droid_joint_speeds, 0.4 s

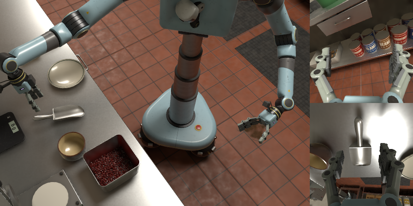R joints 47 45 45 46 -102 -143, 510 -592 1008, 10 28 -96, -89 -41 -21, 68. L joints -17 33 82 -47 45 -139, 410 319 864, 74 -64 -19, -65 -63 -42, 104. Torso joints 543. Camera 1154 15 2168, -54 -9 -84, -19 98 1

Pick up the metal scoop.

[0.06, -0.13, -0.36, -0.13, 0.31, -0.15, 0.61, 0.00, 0.00, 0.00, 0.00, 0.00, 0.00, 0.00, 0.000]
